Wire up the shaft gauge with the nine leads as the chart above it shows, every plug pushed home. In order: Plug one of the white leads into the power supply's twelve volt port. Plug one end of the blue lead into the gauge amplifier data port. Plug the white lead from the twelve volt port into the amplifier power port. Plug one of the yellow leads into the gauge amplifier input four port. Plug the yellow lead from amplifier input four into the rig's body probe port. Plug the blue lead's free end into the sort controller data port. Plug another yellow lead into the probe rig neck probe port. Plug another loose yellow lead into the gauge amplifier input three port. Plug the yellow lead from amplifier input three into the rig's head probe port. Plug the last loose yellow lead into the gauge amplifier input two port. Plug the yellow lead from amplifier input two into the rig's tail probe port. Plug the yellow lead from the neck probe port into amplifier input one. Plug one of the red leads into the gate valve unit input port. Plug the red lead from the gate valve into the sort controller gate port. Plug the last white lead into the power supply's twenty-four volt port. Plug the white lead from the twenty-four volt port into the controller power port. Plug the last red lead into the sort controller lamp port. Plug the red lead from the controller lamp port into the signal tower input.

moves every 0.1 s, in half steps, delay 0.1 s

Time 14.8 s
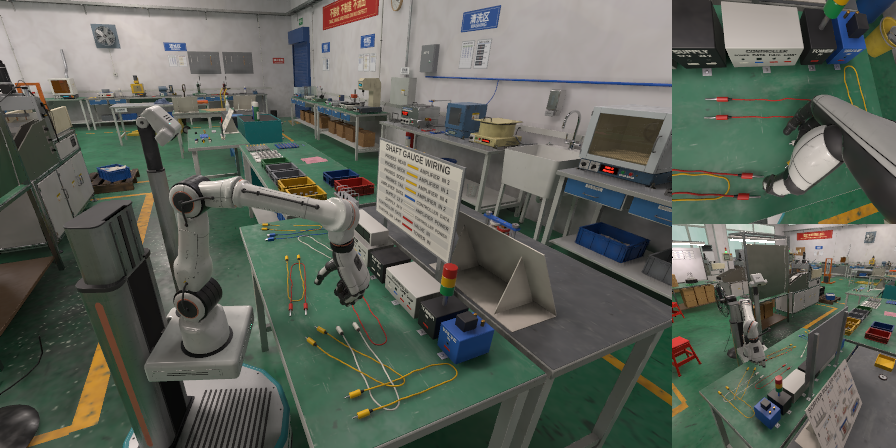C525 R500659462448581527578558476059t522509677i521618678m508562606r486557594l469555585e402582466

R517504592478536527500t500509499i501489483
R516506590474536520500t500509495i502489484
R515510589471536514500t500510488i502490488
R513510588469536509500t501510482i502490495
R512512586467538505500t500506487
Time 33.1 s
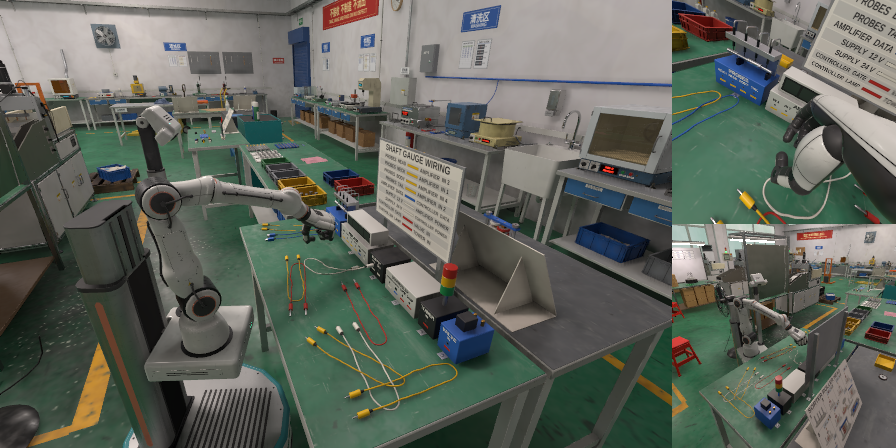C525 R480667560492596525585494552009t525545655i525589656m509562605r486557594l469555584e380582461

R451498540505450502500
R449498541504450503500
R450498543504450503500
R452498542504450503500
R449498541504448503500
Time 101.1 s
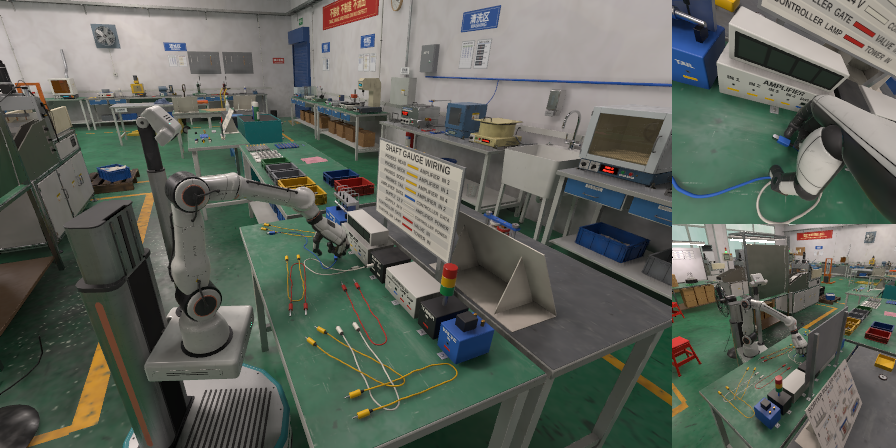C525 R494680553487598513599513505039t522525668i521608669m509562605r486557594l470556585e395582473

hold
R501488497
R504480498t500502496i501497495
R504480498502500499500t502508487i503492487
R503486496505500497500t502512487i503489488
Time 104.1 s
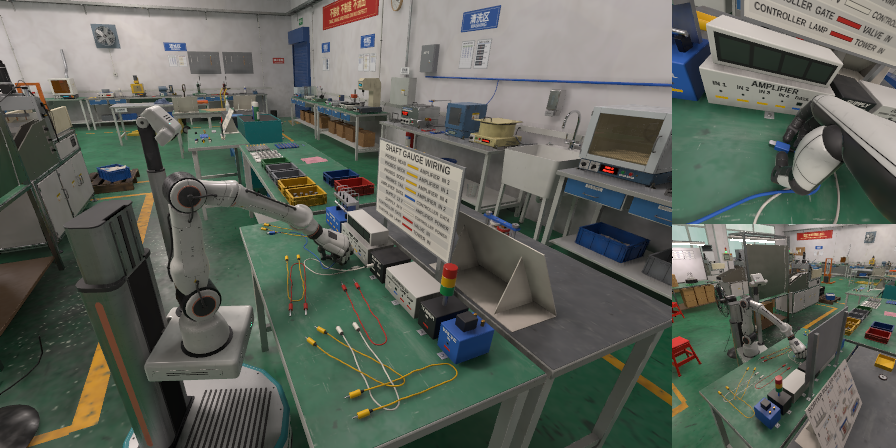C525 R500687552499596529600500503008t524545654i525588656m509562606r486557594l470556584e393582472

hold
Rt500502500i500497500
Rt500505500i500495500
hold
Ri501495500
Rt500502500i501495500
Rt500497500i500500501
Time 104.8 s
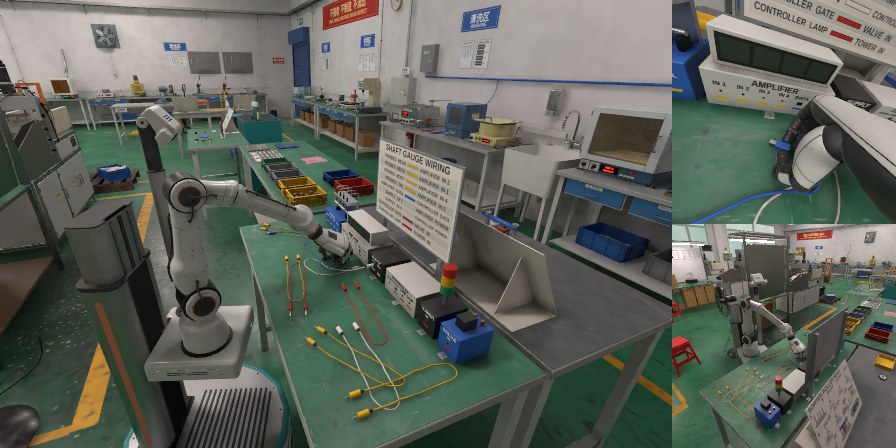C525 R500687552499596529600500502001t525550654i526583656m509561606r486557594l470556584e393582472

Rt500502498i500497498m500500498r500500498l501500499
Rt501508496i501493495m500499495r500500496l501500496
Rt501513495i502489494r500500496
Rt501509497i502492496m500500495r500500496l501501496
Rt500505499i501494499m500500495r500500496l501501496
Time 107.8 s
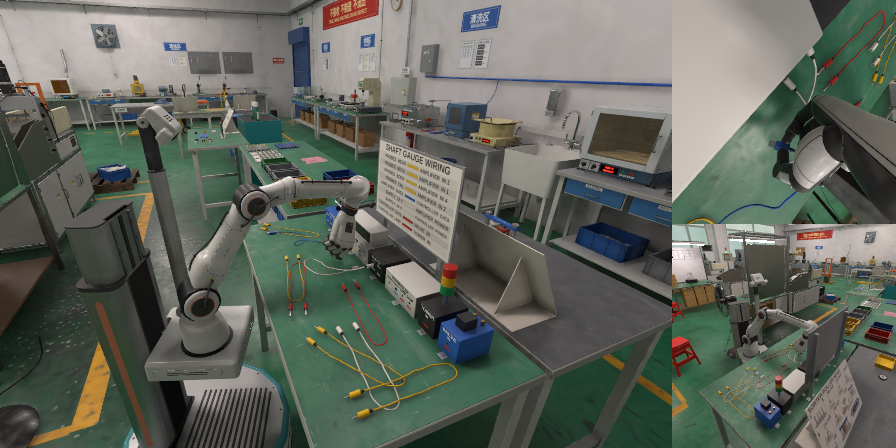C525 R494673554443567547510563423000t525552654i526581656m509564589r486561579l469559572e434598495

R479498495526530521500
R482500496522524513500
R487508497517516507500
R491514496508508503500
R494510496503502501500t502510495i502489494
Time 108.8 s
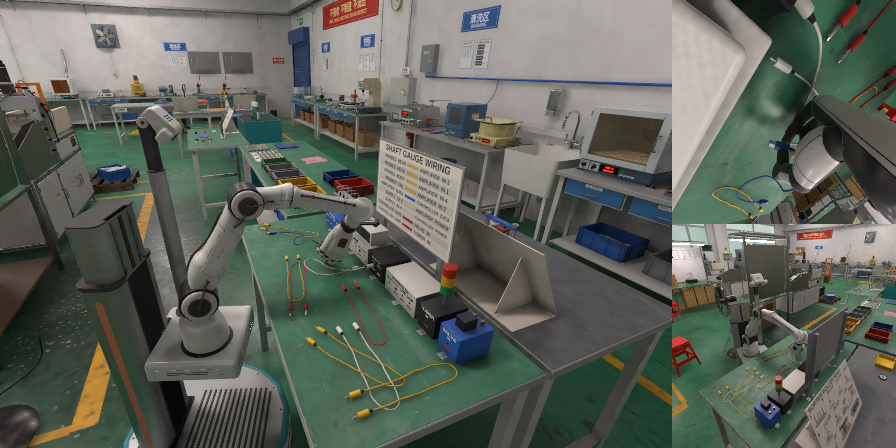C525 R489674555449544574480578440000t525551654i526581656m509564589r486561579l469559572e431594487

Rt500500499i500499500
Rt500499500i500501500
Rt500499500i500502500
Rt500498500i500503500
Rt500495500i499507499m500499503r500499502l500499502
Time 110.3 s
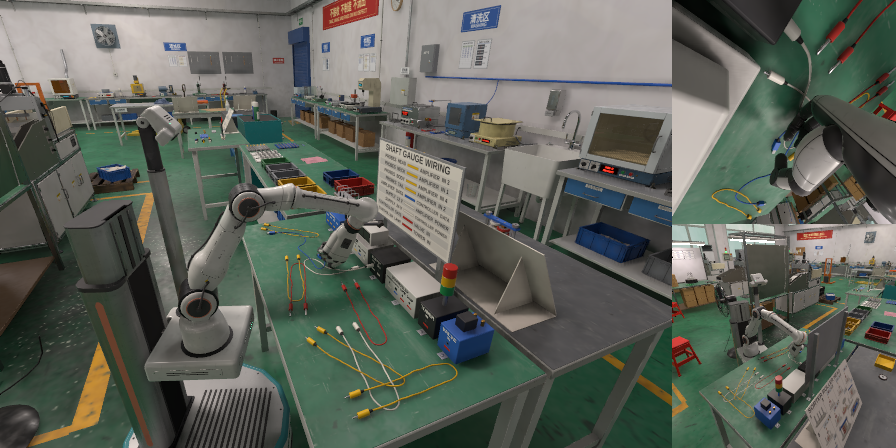C525 R493672549449544574480577440013t525542655i525592656m509562605r486557592l470555584e433595485

R501480497474486484500t500499500i500499500m500500501r500500501l501500500
R500480500466480477500t500504498i501495498m500500499r500500499l501500498
R501480502466478472500t500499501i500499501m500500502r500500502l500500501
R499482503469478469500t500502499i500497499m500500501r499500500
R496482502474476466500t501506498i501493498m500500497r500501497l500501497
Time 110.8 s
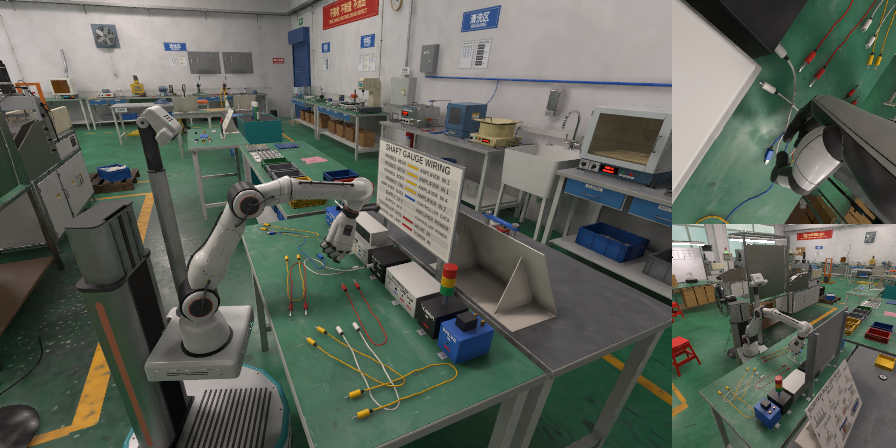C525 R495669547449568553501562422008t525546653i525588655m509562604r486557593l470555583e430594490

R494482501477474462500t500499501i500500501m500500501r500500501l501500501
R491484500481474462500
R488486499485474461500l500500502
R487488500488474459500l500500501
R484488499493472459500
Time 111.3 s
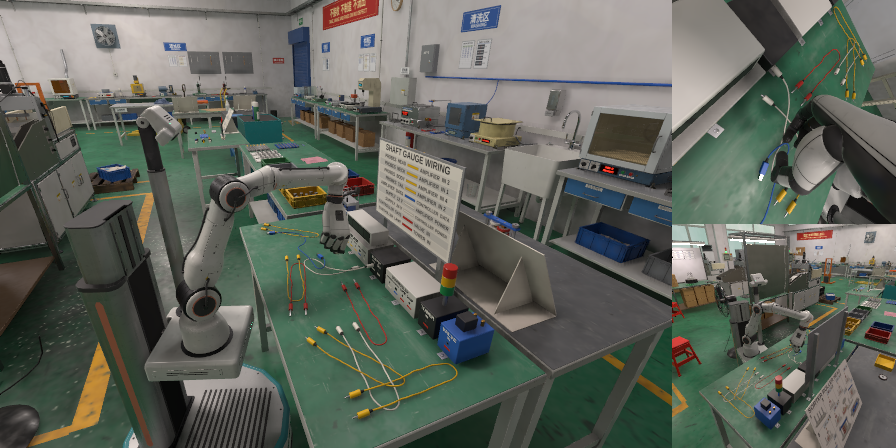C525 R495667546470592525542536417009t525545655i525588657m509562605r486557594l470556585e413587489

R483490497495472460500
R483492497498472461500
R481494498500470460500
R480494496504470460500
R485496496506474468500
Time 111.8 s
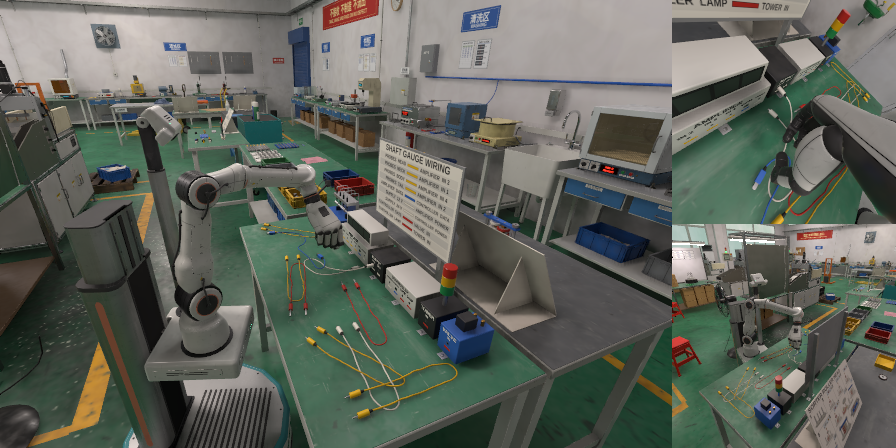C525 R492665546501598518573512432009t525544655i525588657m509562606r486557594l470556585e394582474

R489496496506478477500
R491498496506484481500
R493498495504490487500
R496498497
R497498499502498499500
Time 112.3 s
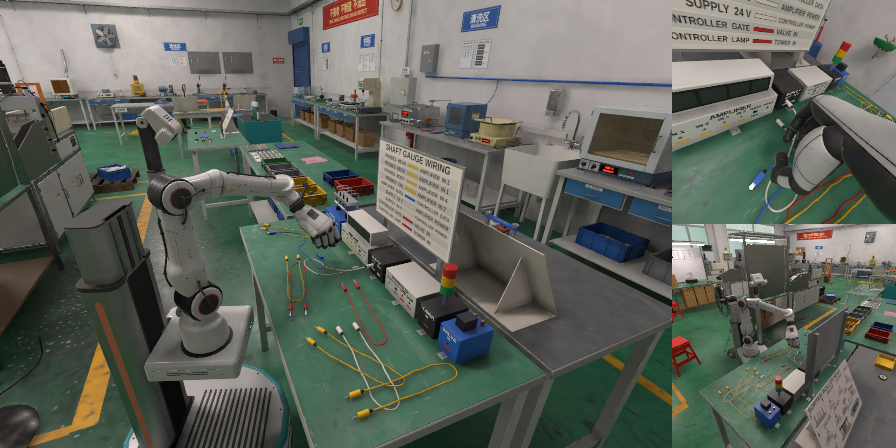C525 R491664545516596523584500446009t525544655i525588657m509562606r486557594l470556585e387581465

hold
hold
R507500487500490500500
R515500477500478500500
R521500465500466500500
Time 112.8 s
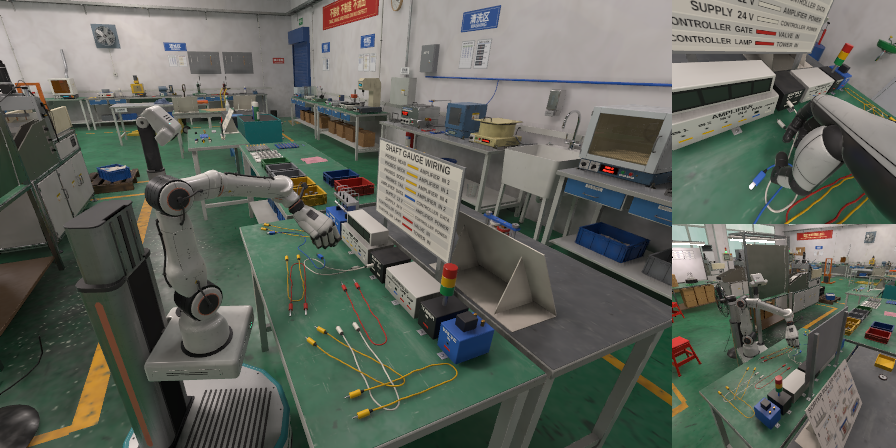C525 R491665544514596525587500451009t525544655i525588657m509562606r486557594l470556585e384582463

R523502462500458500500
R525500461502456499500
R523500462502458499500
R521498465501464497500
R520498468501468497500
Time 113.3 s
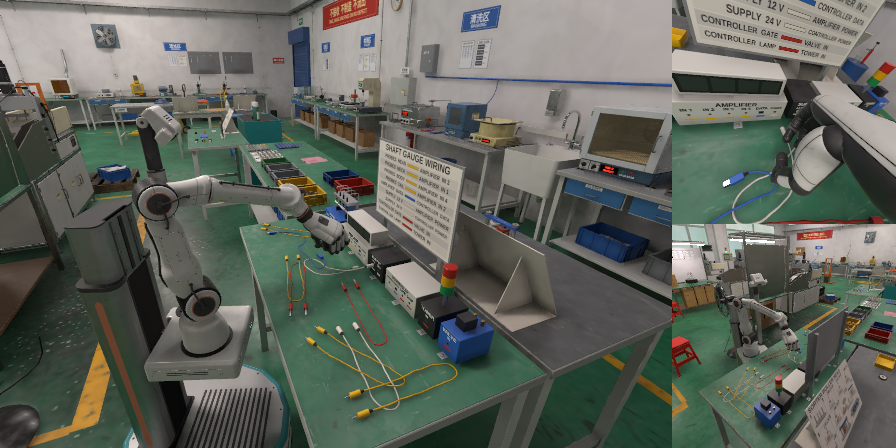C525 R497666535502596528599501487009t525544655i525588657m509562606r486557594l470556585e377583461

R519498470501470497500
R519500470501470497500
R518500473500470500500
R520500472500470500500
R519502470500468500500
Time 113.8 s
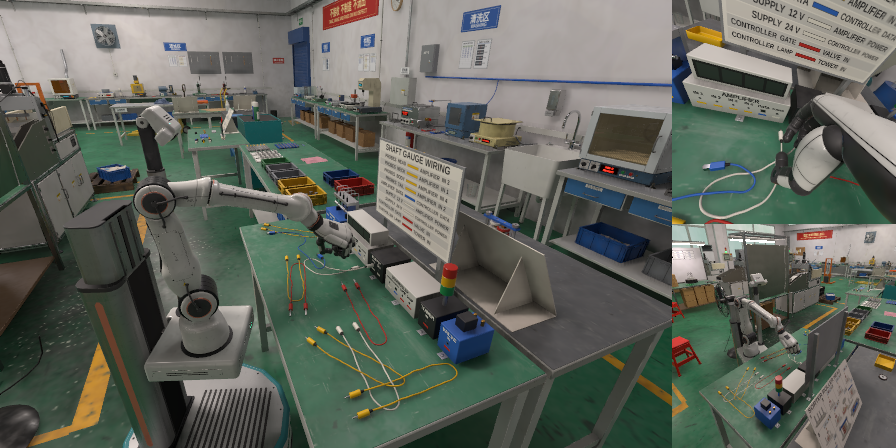C525 R501666529496596528599501514009t525544655i525588657m509562606r486557594l470556585e378582464

R519502470502466499500
R521502470502464499500
R523504466500460500500
R525506465500458500500
R521508471502462499500
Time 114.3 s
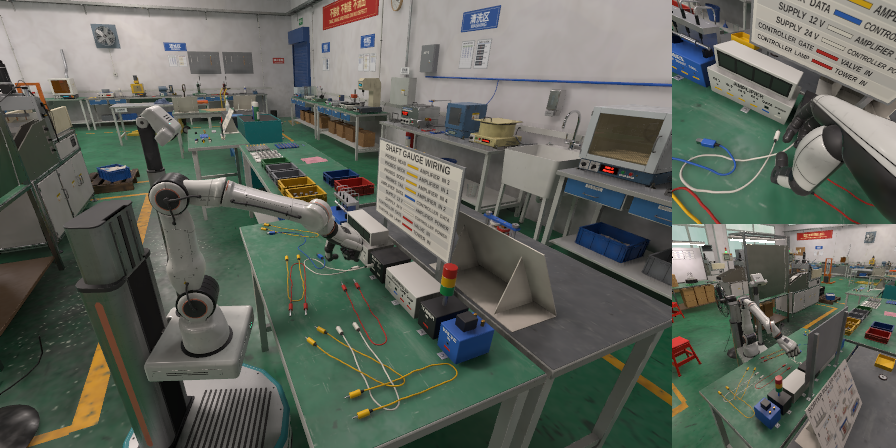C525 R507667520486596525587500549009t525544655i525588657m509562606r486557594l470556585e392581469

R513510478500470500500
R508512485501478502500
R504510491501488502500
R501506497
R497500499500498500500
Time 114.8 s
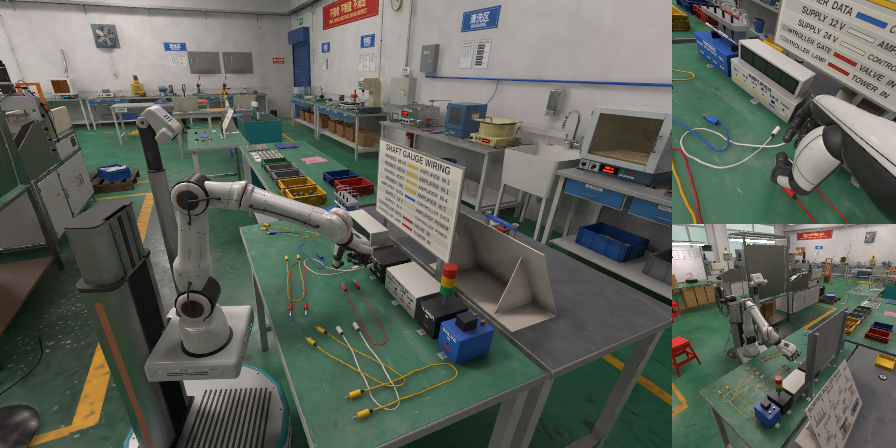C525 R510670515480596522574500567009t525544655i525588657m509562606r486557594l470556585e401582469

hold
R499498498
B499502500
B494511500
B488524500
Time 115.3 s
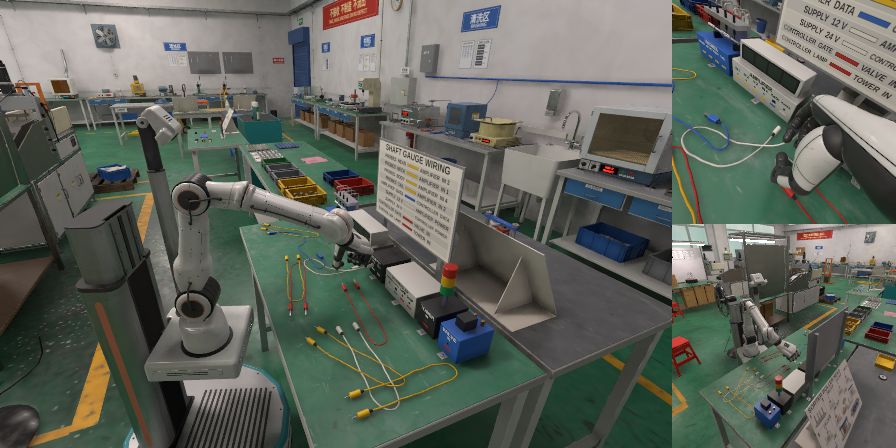C525 R509670516480596522574500568009t525544655i525588657m509562606r486557594l470556585e400582471

B481537500
B476546500
B475549501
B476548501
B479542500
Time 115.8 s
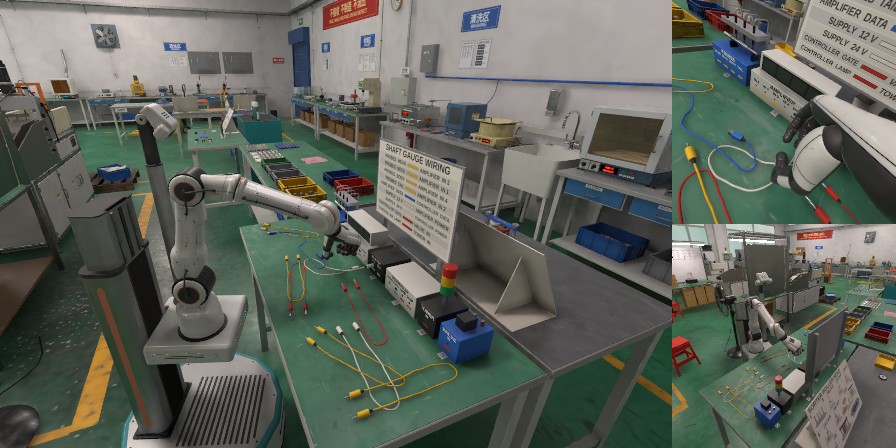C525 R496669538480596522574500568009t525544655i525588657m509562606r486557594l470556585e387582494

B483532500
B489520500
hold
hold
hold
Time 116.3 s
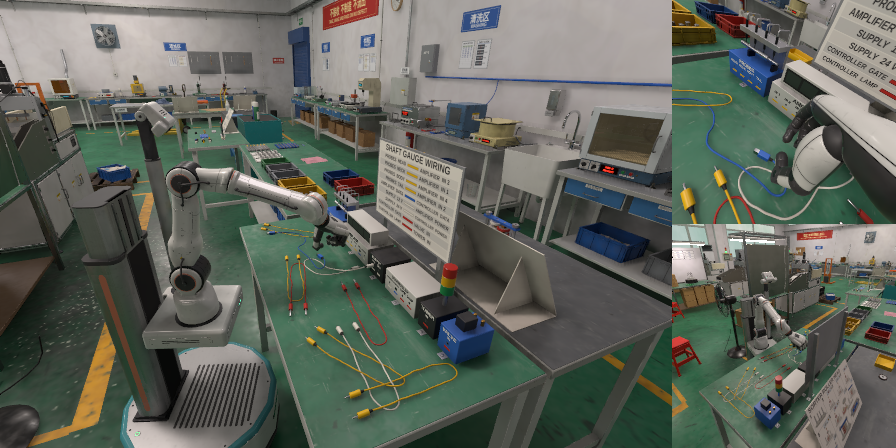C525 R490669550480596521574500568009t525544655i525588657m509562606r486557594l470556585e381582503

hold
hold
hold
hold
R493508504498504501500
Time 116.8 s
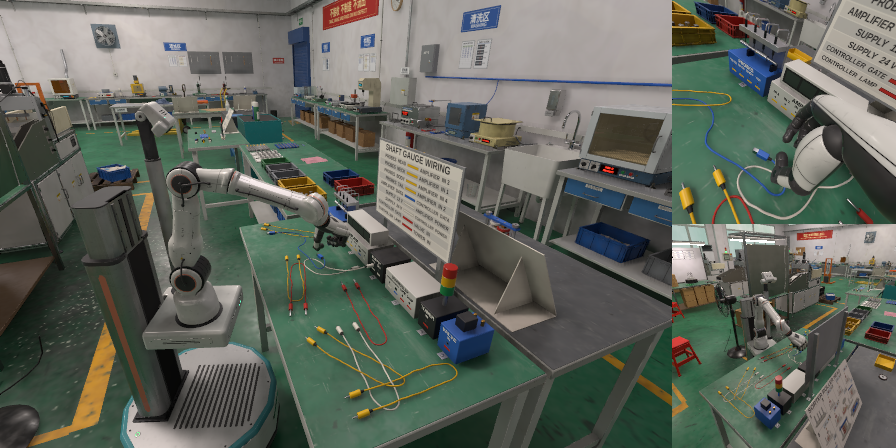C525 R490670550480596522574500568009t525544655i525588657m509562606r486557594l470556585e382582503

R489518510497508504500
R483528515497512504500
R482536518496514504500
R484540517496512504500
R487542513497510504500
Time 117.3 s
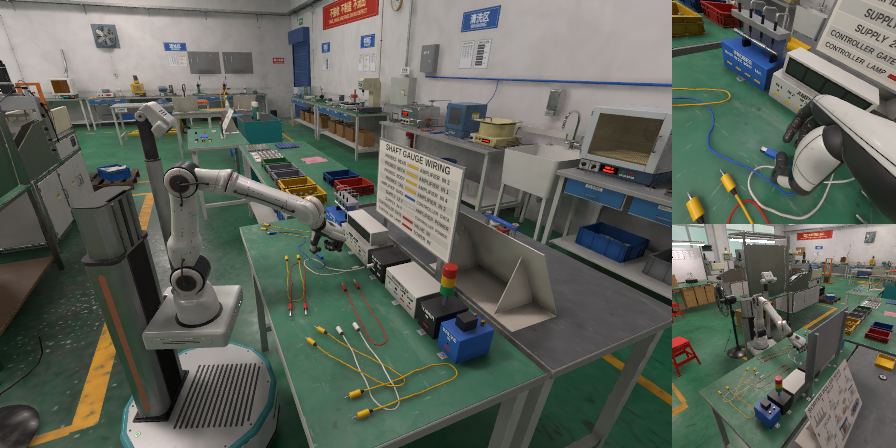C525 R486678554478595520580506560009t525544655i525588657m509562606r486557594l470556585e379582504

R490538507498506501500
R495530503
R497522499
R499516498500500500500
R499510498
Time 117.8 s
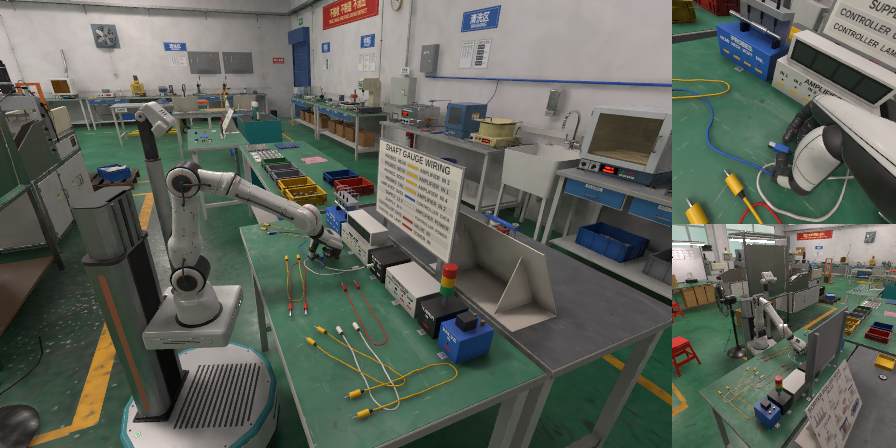C525 R485686555478595520582507557009t525544655i525588657m509562606r486557594l470556585e381582504

R499506498
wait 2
Rt500504500i500497500
Rt499506500i500495500
hold
Rt499504500i500495500
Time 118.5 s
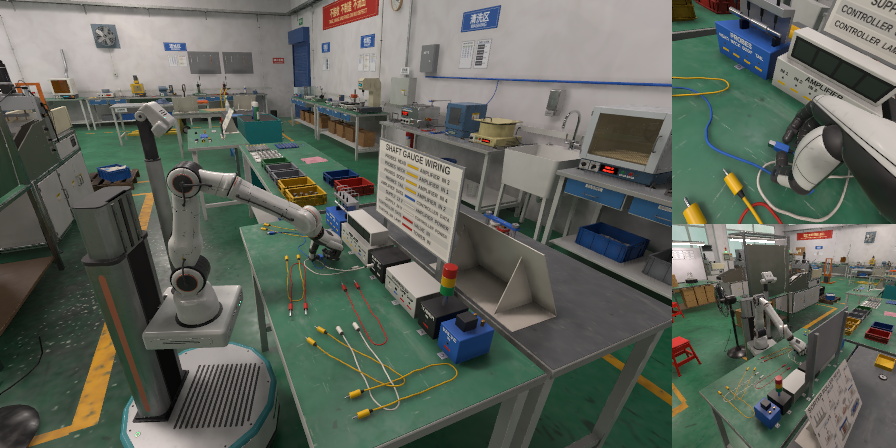C525 R485687555478595520582507557004t525548655i525585657m509562605r486557594l470556585e381582505

Ri501495500
Rt500502500i501495500
Rt500501499i500497499r500500499l500500499
Rt500507497i501492496m500500496r500500496l501500497
Rt501513494i502488493m500499495l501501496
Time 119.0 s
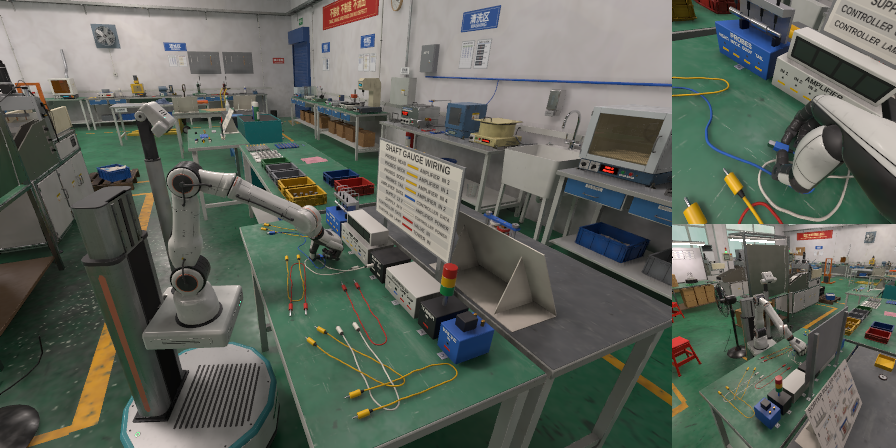C525 R485687555478595520582507557001t525549655i526581657m509562605r486557594l469556585e381582505

Rt501514494i502487493r500500496l501501496
Rm500500495r500500496l501501496
Rm500500495r500500496
Rr500501496l501501497
Rm500500496r500501496l500501497
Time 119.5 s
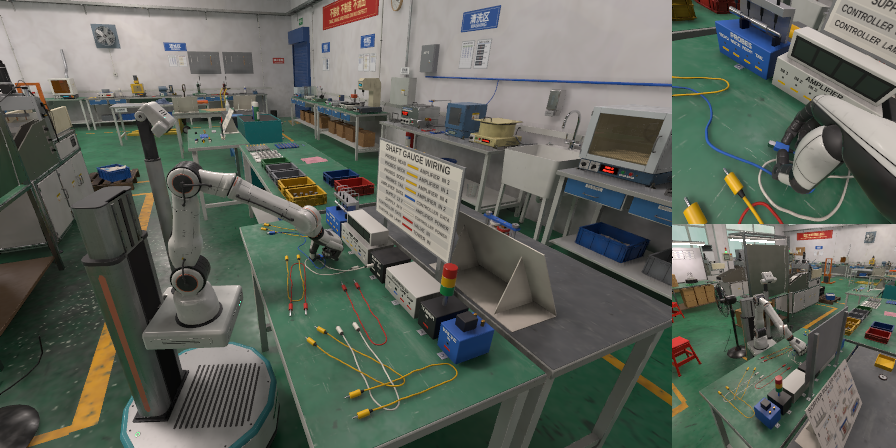C525 R485687555478595520582507557000t525550654i526579656m509561597r486557587l470557578e381582505

Rm500500496r500501496l500501497
hold
Rm500501496r500501496l500501497
R500496500
R499478498
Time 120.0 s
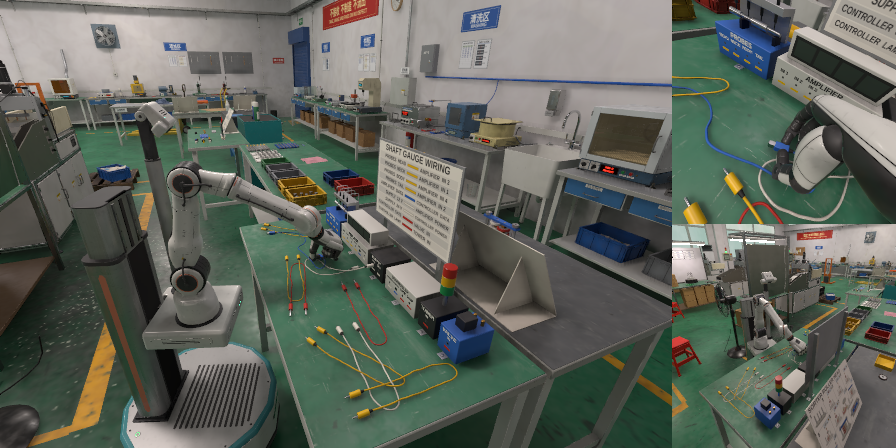C525 R485687555478595520582507557000t525550654i526579656m509562591r486558582l469559574e381582505

R499456498500504500500m500502498r499502499l500501499
R498446492500520500500
R497450486500538500500
R497458481502548499500t502514494i503487493r500502499
R496468479500550500500
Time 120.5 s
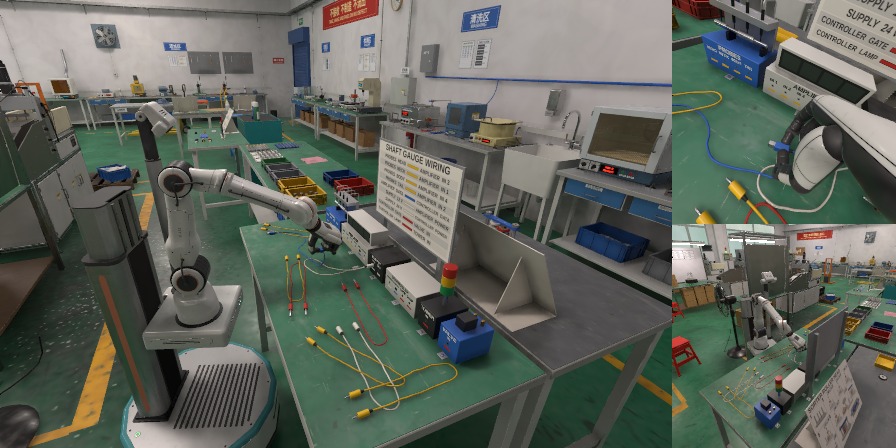C525 R485677553481595523589507544001t524550654i526580656m509564589r486560580l469560573e373581503

R495474478498550501500
R497474477498550501500
R497476477500548500500
R498478474499548498500
R497482472497546499500
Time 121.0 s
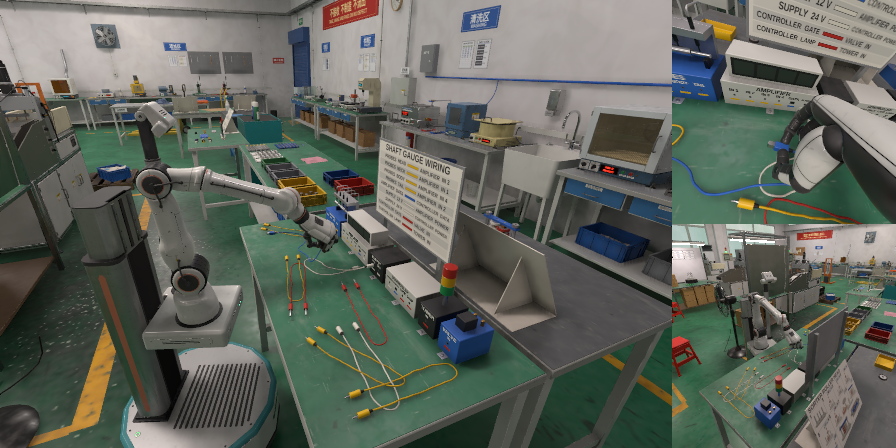C525 R485669547495595531600507494000t524550654i527580657m509564589r486561579l469560572e356582499

R499482471498548501500
R501486470498550501500
R501486470496550502500
R500490469496550502500
R502490468498548501500
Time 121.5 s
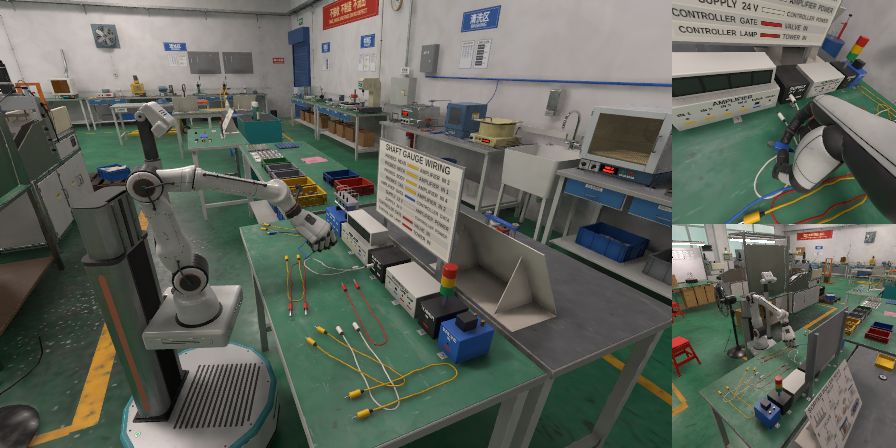C525 R485665539509595530586508449000t524550654i527580657m509564589r486561579l469560572e353583496

R502492468502550504500
R503496470504548509500
R504500469508546512500
R504500467513544513500
R503500465518546513500
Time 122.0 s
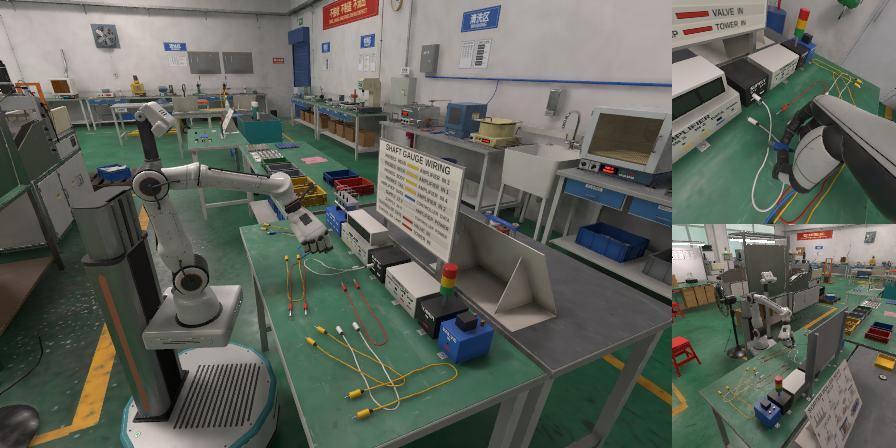C525 R487663531518594529555515418000t524550654i527580657m509564589r486561579l469560572e359582498

R504500467519546511500
R502500468521544510500
R501500466521544507500
R502500468521542505500
R500500469521544503500
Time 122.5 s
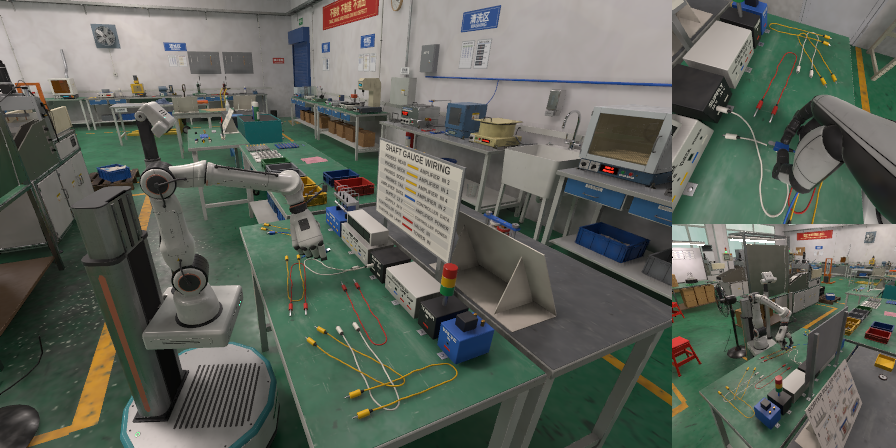C525 R488663522525588539514537408000t524550654i527580657m509564589r486561579l469560572e363582501

R500502469523544502500
R500502469522544500500
R500504469521544498500
R499504471521544496500
R499506471520542495500
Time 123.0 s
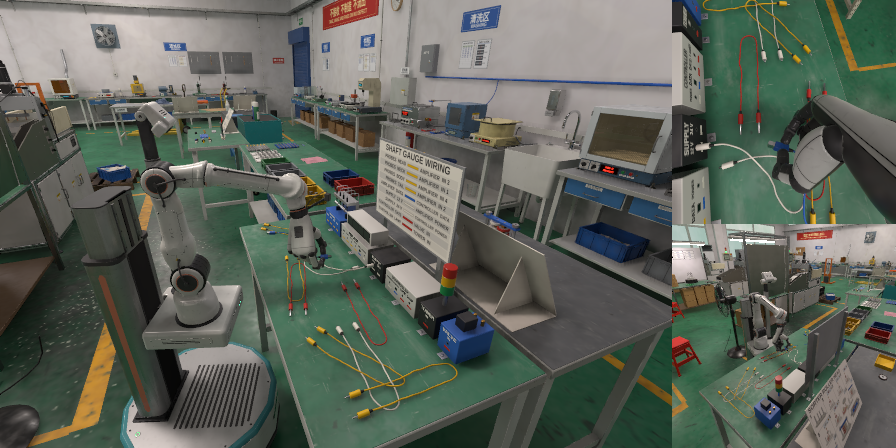C525 R489663514544579543477556420000t524550654i527580657m509564589r486561579l469560572e362582502

R502508472518542491500
R504510471519542488500
R504512467524540486500
R507518456530526480500
R512526447534510474500
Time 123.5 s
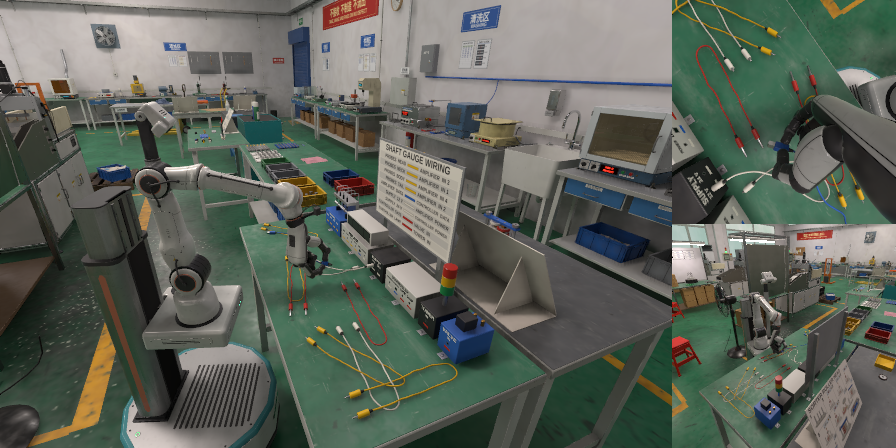C525 R491665506567564537458574447000t524550654i527580657m509564589r486561579l469560572e356582503

R512526447531502473500
R510524453527500478500
R509520464519498484500
R507518474512498487500
R504512485505500493500t503513494i501487493
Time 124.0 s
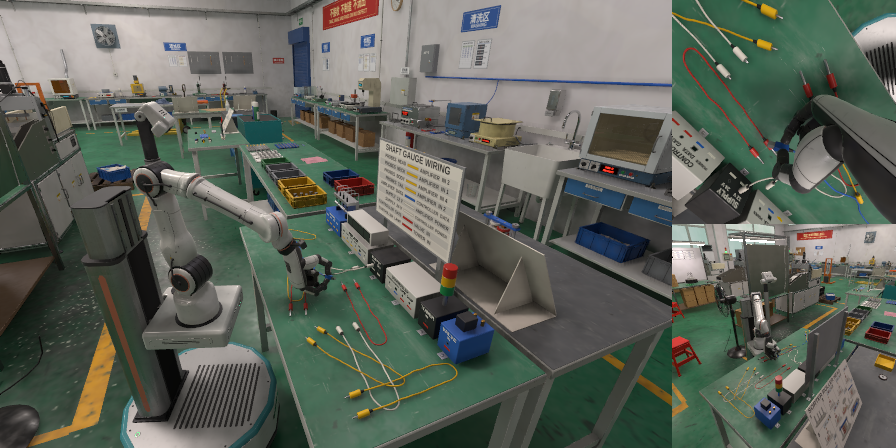C525 R495671495578539548474592469000t524550654i527580657m509564589r486561579l469560572e357582506

hold
hold
hold
hold
hold
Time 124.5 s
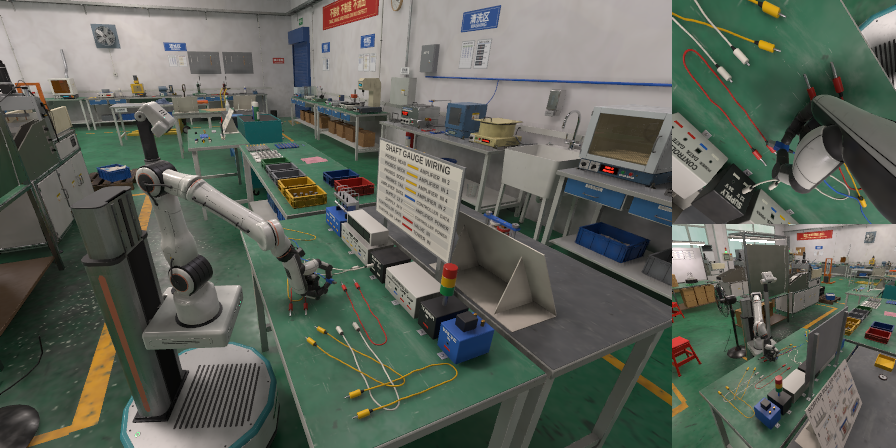C525 R495672494579536549476592471001t525550654i526580656m509564589r486561579l469560572e358582506

R499500503
hold
R500500500502500499500
hold
hold
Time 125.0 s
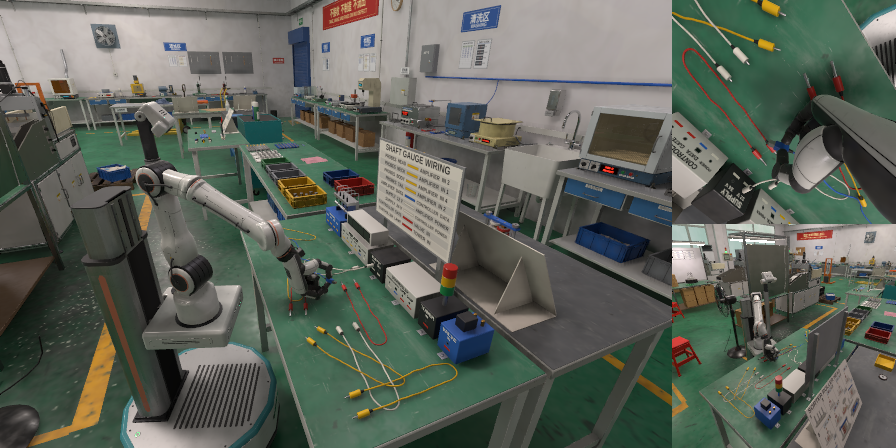C525 R496672494580536549476593471001t525550654i526580656m509564589r486561579l469560572e358582506

Rt502512495i502489495
Rt501505498i501495498
R498498501t500499500i500501500
hold
R500498500t500498500i500502500
